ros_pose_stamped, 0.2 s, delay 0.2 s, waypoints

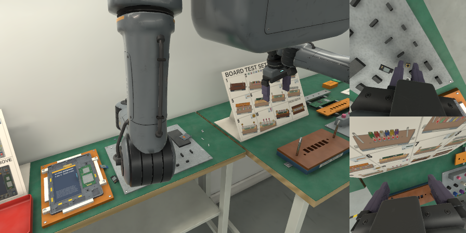R 238 -351 175, 1 -21 -98, -4 -98 20, 94. L 280 191 30, 0 0 -100, -68 74 0, 22. Base. Camera -362 405 587, 78 -38 -49, -46 -89 -6
right_pose: {position: {x: 0.2384, y: -0.3512, z: 0.1746}, orientation: {x: 0.994, y: -0.020, z: 0.006, w: 0.103}}
right_gripper: {position: 0.0940}
left_pose: {position: {x: 0.2800, y: 0.1912, z: 0.0301}, orientation: {x: -0.363, y: 0.932, z: -0.001, w: 0.001}}
left_gripper: {position: 0.0220}
base: {forward: 0.0000, left: 0.0000, turn_left: 0.000}

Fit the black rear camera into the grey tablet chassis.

right_pose: {position: {x: 0.2384, y: -0.3508, z: 0.1752}, orientation: {x: 0.995, y: -0.023, z: 0.006, w: 0.101}}
left_pose: {position: {x: 0.2789, y: 0.1914, z: 0.0110}, orientation: {x: -0.364, y: 0.931, z: -0.002, w: 0.002}}
base: {forward: 0.0007, left: 0.0000, turn_left: 0.000}
